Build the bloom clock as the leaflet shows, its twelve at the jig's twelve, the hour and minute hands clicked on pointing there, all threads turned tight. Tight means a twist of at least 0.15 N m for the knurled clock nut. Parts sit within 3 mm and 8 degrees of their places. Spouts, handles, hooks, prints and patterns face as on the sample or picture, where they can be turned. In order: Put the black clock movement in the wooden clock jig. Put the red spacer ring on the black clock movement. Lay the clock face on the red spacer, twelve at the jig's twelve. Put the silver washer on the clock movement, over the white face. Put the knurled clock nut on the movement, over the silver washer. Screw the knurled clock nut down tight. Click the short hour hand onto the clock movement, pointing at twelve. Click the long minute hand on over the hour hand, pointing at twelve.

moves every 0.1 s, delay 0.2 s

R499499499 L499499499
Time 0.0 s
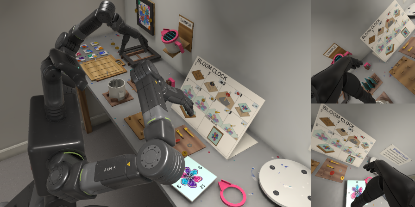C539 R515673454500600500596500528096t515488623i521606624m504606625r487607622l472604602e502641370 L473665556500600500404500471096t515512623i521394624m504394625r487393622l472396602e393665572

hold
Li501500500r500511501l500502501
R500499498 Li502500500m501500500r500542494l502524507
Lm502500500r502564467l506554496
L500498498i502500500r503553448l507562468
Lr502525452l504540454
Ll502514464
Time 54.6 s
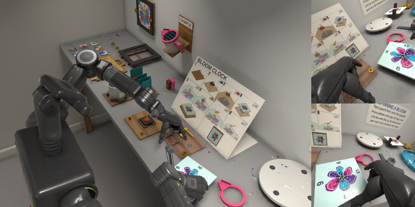C539 R532727411500593536600500499068t515490624i515603625m506544575r490540566l479539560e527680318 L521724466503595470401499487066t515509624i515397625m506457574r490460566l479461559e431663521

L523499463496508499500
L518503471497507499500
L511507481498504499500e517506489
L505508490499502499500
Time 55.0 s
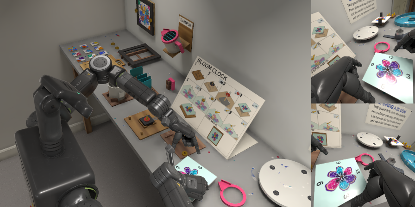C539 R532727411500593536600500499068t515490624i515603625m506544575r490540566l479539560e527680318 L531725450500594465400499499067t515509624i515397625m506457574r490460566l479461559e444666514

L501506497
L499503500
L499500501
hold
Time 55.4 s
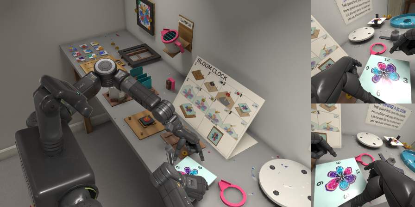C539 R532727411500593536600500499068t515490624i515603625m506544575r490540566l479539560e527680318 L533727447500593464400500501067t515509624i515397625m506457574r490460566l479461559e447667512

hold
R499503501 L499503501
R499507502e501500503 L499507501
R499513502 L499513501
R499515502 L499515501
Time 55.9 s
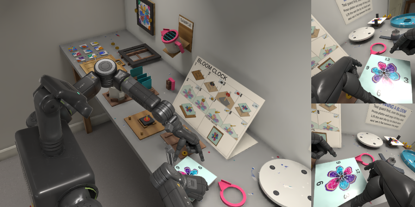C539 R532729412500593536600501499068t515490624i515603625m506544575r490540566l479539560e527680318 L533729447500593464400500501067t515509624i515397625m506457574r490460566l479461559e447668512

R499515501 L498515500
R499510501 L499509500
R498506500 L498506500
R498503500
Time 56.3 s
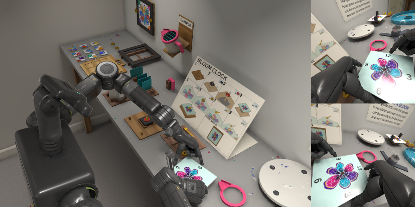C539 R532735412500593536600500499068t515490624i515603625m506544575r490540566l479539560e527683319 L533735447500593464400500501067t515509624i515397625m506457574r490460566l479461559e448671512

hold
L499499501
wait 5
R498498501
hold
hold
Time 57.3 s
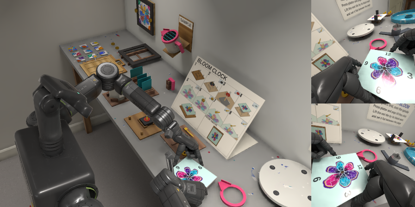C539 R532736412500593536600500499068t515490624i515603625m506544575r490540566l479539560e527683319 L533736447500593464400500501067t515509624i515397625m506457574r490460566l479461559e448672513

hold
Rt500505501i500492501 Lt500494500i500507500
Rt500511501i500486499 Lt500488500i500513500
Rt500512500i500487496 Lt500488498i500513496
Rt500510497i500496498 Lt500490495i500506499
Rt501504500i501497502 Lt501496500i500503501
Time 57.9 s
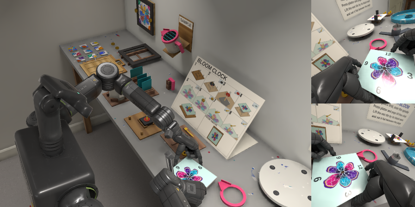C539 R532736412500593536600500499056t515497625i515593625m506544575r490540566l479539560e528683319 L533736447500593464400500501054t515501624i515407625m506457574r490460566l479461559e448672513

Rt501502502i501493504m500500498r500500498l500500498 Lt501496502i500508503m500500499r500500499l500500499
Rt501504503i501485503m500500497r500500497 Lt501494504i501514502m500500497r500500497l501500497
Rt502507502i501487501m500500497l501500497 Lt502490502i501514501
R499498501t502511501i501489500m500500497r500500497l501501497 L499498499t503486501i502511499m500500497r500500497
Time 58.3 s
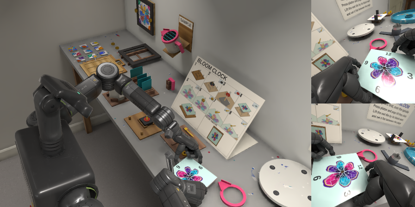C539 R532736412500593536600500499052t514500625i515590625m506544574r490540565l479539559e527683319 L533736448500593464400500501049t514498624i514411625m506457574r490460566l478461559e448672513

R499496501i501491500m500500497r500500497 L499496499i502509496m500500497r500500497l501499498
R499494502t503512501m500500497r500500497l501500498 L499493498m500500497l501499498
R498492502500500499500m500500497r500500497l500500498 L498492498i501508498m500500497r500500497l500500498
R498492502t504509501m500500497l500500498 L498492498t504490500m500500497r500500497l500500498
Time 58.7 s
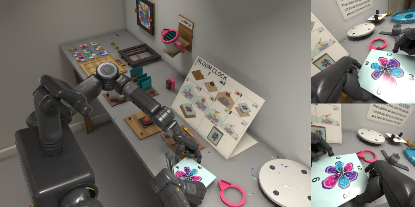C539 R532735412500593536600500499050t513501625i514587626m506544570r490540562l479540556e527683319 L533736448499593465400500501044t513495625i515415623m506457570r490460562l479460556e448671513

R498493501m500500497r500501497l500500498 L498493498
R499495501 L499494498t505491500m500500497r500499497l500499498
Rm500500497r500501498l500501498 L499496498
R499497502
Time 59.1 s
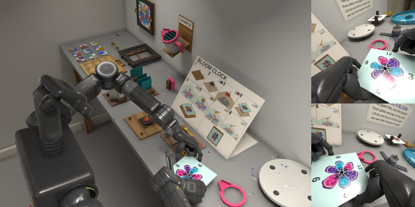C539 R532733412501593536600500499049t513501625i514587626m506544566r490540558l479540553e527682319 L533733448499594465400500501042t513493625i515416622m506457566r490460559l479460553e447670513

Lm500499498r499499499l500499499
Rt505509501m500501498r499501499l500501499
hold
Lm500499499r500498499
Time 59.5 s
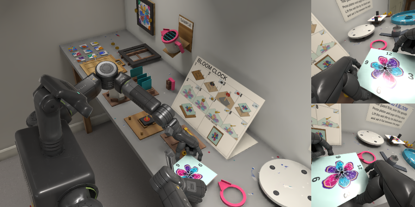C539 R532733412501593536600500499050t513501625i514587626m506545563r490541557l478541551e527682319 L533733448499594465400500501042t513493624i515416622m506456563r490459557l478459551e447670513

Ri501491500r500502499 L499497498
R499494502500499500500 L498494498499499500500
R499489502500498500500 L497489498499497500500
R501482504501495500500 L494482500500494499500t506492500e496486500
R501477508500492500500 L490477504500492499500e490480503
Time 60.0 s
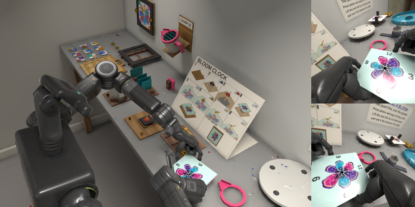C539 R532731412500594535600500500050t514501625i514587625m506545562r490543556l478541551e527682319 L532731448500593464400499499043t513493624i515416622m506455562r490457556l478459551e447670513

R498476518500488500500e502486506 L483476513499489500500
R494478529500485501500 L476479523499486500500
R492484538500484501500 L472485531499484500500
R490490542500484500500 L470492534499484500500
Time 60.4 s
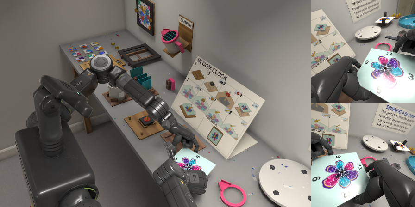C539 R532723418494594535599500515050t514501625i513587625m506545562r490543556l478541551e528677320 L527723454505593464401500484042t514493624i515416622m506455562r490457556l478459551e439662517

R489496544500484500500 L470496534500484501500
R489498544500484500500 L470498533500484500500e465499515
R488498544500484500500 L470498532499484500500e466500512
R488497544500484501500e507496537 L471498531499484500500e466502511
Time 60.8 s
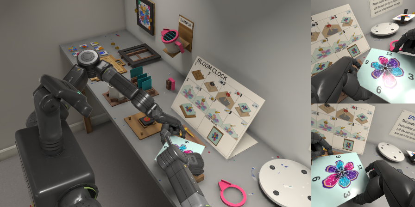C539 R528721435487594532593501537050t514501625i513587625m506545562r490543556l478541551e532676333 L515722468513593466407499463042t514493624i515417622m506455562r490457556l478459551e424662524

R487498545500484501500e506496538 L471499531500484500500e467504511
R487498546500484500500e504498539 L471499531500484500500e466504507
R487498546500484500500e502499541 L472499530500484500500
R487497546501484500500 L473498530499484500500
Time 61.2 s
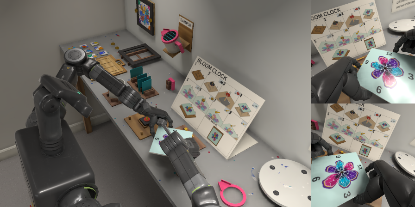C539 R524721452479594527583502556050t513501625i513587625m506545562r490543556l478541551e535675348 L504722482520593468418498443042t514493624i515417622m506455562r490457556l478459551e410663528

R486498546501484500500 L473499529499484500500
R485499547500483501500 L473499529500484500500t505492500i501507498
R485498548500483501500 L474498529500484500500
R484498547500484500500e491502546 L475498528500484500500
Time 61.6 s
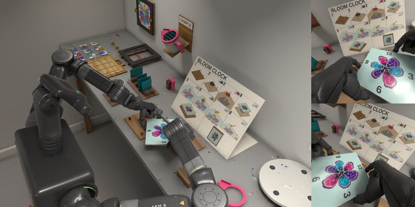C539 R519721471474594521568503574050t513501625i513587625m506545562r490543556l478541551e534676365 L493722495527592473433498426041t514492624i515417622m506455562r490457556l478459551e395667530

R484498547500484500500e488502546 L475498528500484500500
R483498547500484500500 L475498527500484500500t504491500
R483498547501484500500 L477498527500484500500
R482499546501485500500 L478499526500484500500
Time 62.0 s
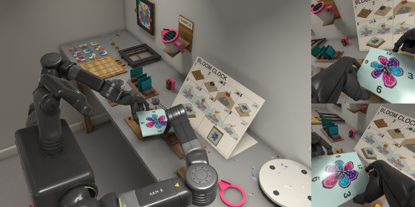C539 R514721490470594513549504587049t514502625i514586625m506545562r490543556l478541551e530677383 L482722507532592478451497413041t515492624i515418621m506455562r490457556l478459551e383671530

R483499543500486500500 L480500524500485500500
R484501539500487500500 L482501521500486500500
R487505530500489500500 L487504515501489500500
R489509521500492500500 L491508509501492500500
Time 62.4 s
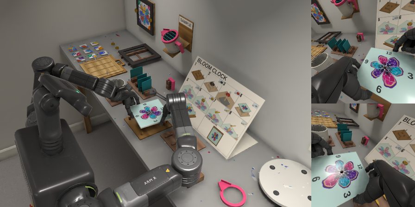C539 R508722507468595507531504595049t514502625i514586625m506545562r490543556l478541551e520681402 L474723518536592484470496405040t514491624i514418621m506455562r490457556l478459551e374675529

R493509511501495500500 L496508504501495500500
R495507504501498501500 L499507501
R497504500t506509500 L501504499e500499501
R497501499 L501502499t503492500i501506499e500498501
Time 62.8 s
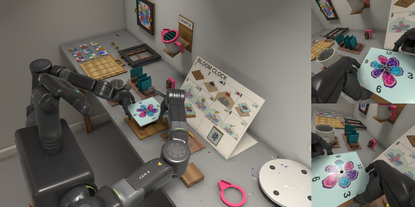C539 R506726513467594504523504597049t514502625i514586625m506545562r490543556l478541551e514685409 L471727522537592488477496403040t514491624i514418621m506455562r490457556l478459551e373677528

R496500499 Le500498501
hold
hold
hold
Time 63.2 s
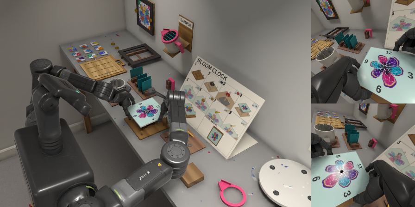C539 R506727514467594504523503597047t515504625i514586625m506545562r490543556l478541551e514685409 L471728522537592488477496403039t514491624i514418620m506455562r490457556l478459551e373676528

R497499498 L501498497500500500500
R497500497499500501500 L501498496499500500500
R497500496498500501500 L502498496499501501500
R497500497498501502500 L502498497499501501500
Rt504509500i502491496
